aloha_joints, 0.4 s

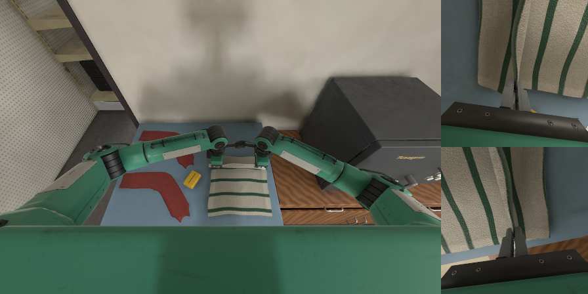R joints 39 37 -62 104 50 -91 -31, 511 -176 884, 2 0 -100, 100 -5 2, 4. L joints 53 19 -81 93 56 -88 -20, 511 13 886, 0 -1 -100, -100 4 0, 5. Torso joints 788. Base. Head 0 54. Camera 128 -1 1569, 58 0 -81, 0 -100 0
[0.931, 0.332, -1.417, 1.630, 0.969, -1.529, -0.351, 0.04, 0.681, 0.640, -1.090, 1.808, 0.867, -1.590, -0.539, 0.04, 0.788, 0.000, 0.000, 0.000, 0.000, 0.948]

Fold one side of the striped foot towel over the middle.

[0.880, 0.332, -1.446, 1.611, 0.921, -1.481, -0.346, 0.04, 0.629, 0.640, -1.116, 1.785, 0.820, -1.529, -0.539, 0.02, 0.788, 0.000, 0.000, 0.000, 0.000, 0.947]
